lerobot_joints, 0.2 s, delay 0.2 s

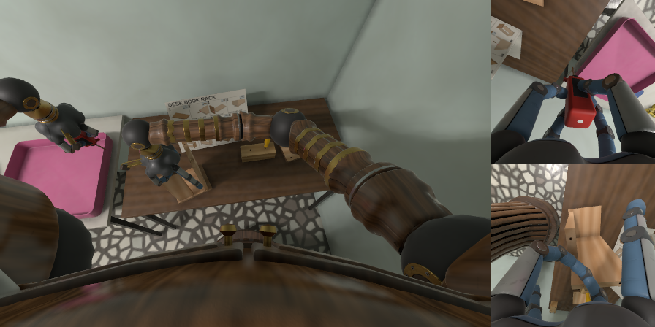R joints -13 57 -84 90 56 -94 124, 400 304 320, 0 1 -100, 92 -40 0, 0, tips 0 -6 157, 127 0 172, -1 7 156, -130 0 170. L joints 98 84 -105 118 63 -74 21, 503 622 419, 19 17 -97, -98 8 -18, 31, tips 0 25 176, 15 -12 173, -21 -25 176, -34 13 179. Torso joints 617. Base. Camera 92 5 1080, 43 1 -90, 2 -100 0
{"right_j1.pos": -13.5, "right_j2.pos": 56.5, "right_j3.pos": -84.0, "right_j4.pos": 89.8, "right_j5.pos": 56.0, "right_j6.pos": -94.4, "right_j7.pos": 123.7, "right_grip.pos": 0, "right_thumb_x.pos": 0.0, "right_thumb_y.pos": -6.4, "right_thumb_z.pos": 156.7, "right_index_x.pos": 127.4, "right_index_y.pos": -0.2, "right_index_z.pos": 172.1, "right_middle_x.pos": -0.5, "right_middle_y.pos": 6.7, "right_middle_z.pos": 156.5, "right_ring_x.pos": -129.8, "right_ring_y.pos": -0.2, "right_ring_z.pos": 170.1, "left_j1.pos": 98.2, "left_j2.pos": 83.5, "left_j3.pos": -105.0, "left_j4.pos": 118.2, "left_j5.pos": 63.0, "left_j6.pos": -73.6, "left_j7.pos": 21.4, "left_grip.pos": 16, "left_thumb_x.pos": 0.0, "left_thumb_y.pos": 25.4, "left_thumb_z.pos": 175.6, "left_index_x.pos": 14.6, "left_index_y.pos": -11.5, "left_index_z.pos": 172.5, "left_middle_x.pos": -21.2, "left_middle_y.pos": -25.3, "left_middle_z.pos": 175.8, "left_ring_x.pos": -34.2, "left_ring_y.pos": 12.7, "left_ring_z.pos": 178.6, "t1.pos": 617.2, "forward.pos": 0.0, "left.pos": 0.0, "turn_left.pos": 0.0}

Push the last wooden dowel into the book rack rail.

{"right_j1.pos": -13.5, "right_j2.pos": 57.0, "right_j3.pos": -83.7, "right_j4.pos": 90.5, "right_j5.pos": 56.6, "right_j6.pos": -95.5, "right_j7.pos": 124.3, "right_grip.pos": 6, "right_thumb_x.pos": 0.0, "right_thumb_y.pos": -16.4, "right_thumb_z.pos": 162.8, "right_index_x.pos": 145.9, "right_index_y.pos": -0.2, "right_index_z.pos": 157.4, "right_middle_x.pos": -0.4, "right_middle_y.pos": 16.5, "right_middle_z.pos": 162.6, "right_ring_x.pos": -145.5, "right_ring_y.pos": -0.2, "right_ring_z.pos": 158.4, "left_j1.pos": 98.4, "left_j2.pos": 83.8, "left_j3.pos": -104.7, "left_j4.pos": 118.6, "left_j5.pos": 63.2, "left_j6.pos": -73.8, "left_j7.pos": 21.6, "left_grip.pos": 8, "left_thumb_x.pos": 5.0, "left_thumb_y.pos": -2.6, "left_thumb_z.pos": 157.6, "left_index_x.pos": -12.4, "left_index_y.pos": -1.6, "left_index_z.pos": 152.5, "left_middle_x.pos": -9.3, "left_middle_y.pos": 14.7, "left_middle_z.pos": 149.8, "left_ring_x.pos": 21.8, "left_ring_y.pos": 5.7, "left_ring_z.pos": 133.7, "t1.pos": 615.2, "forward.pos": 0.2, "left.pos": -0.1, "turn_left.pos": 0.0}
